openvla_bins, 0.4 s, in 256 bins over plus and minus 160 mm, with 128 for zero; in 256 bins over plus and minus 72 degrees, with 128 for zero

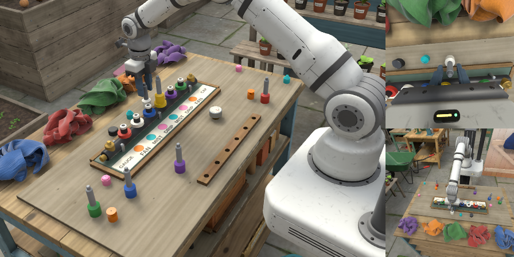R -158 -129 1286, 4 80 60, 52 -53 67, 34. Base. Camera 752, -4 -80 -61

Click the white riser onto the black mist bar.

128 128 128 128 128 128 0 128 128 128
